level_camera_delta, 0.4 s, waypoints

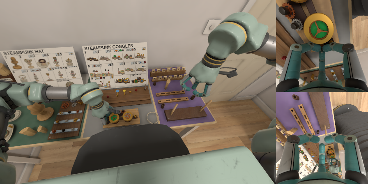R 242 353 281, 0 100 0, -64 0 -76, 16, tips 0 -16 132, 14 8 132, -14 8 133. L -188 553 242, 0 100 0, 26 0 -97, 6, tips 0 11 132, 10 -6 132, -9 -5 133. Base. Head -8 52. Camera 1387, 0 79 61, 100 0 0

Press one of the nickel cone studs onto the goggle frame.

R500500500500500500499t500500500i500500500m500500500 L500500500500500500509t500505500i504498500m496498500 B500500500
